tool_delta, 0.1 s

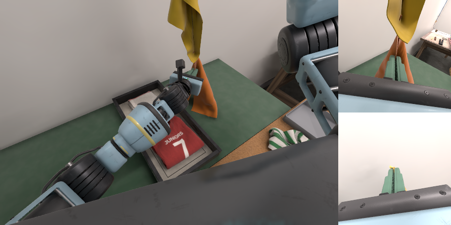R 34 -86 480, -53 15 83, 84 1 54, 3. L 99 388 509, 41 18 90, 91 0 -41, 2. Base. Head -15 52. Camera 1398, 0 79 61, 100 0 0

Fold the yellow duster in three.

R514497496501504500498 L485499502500495500498
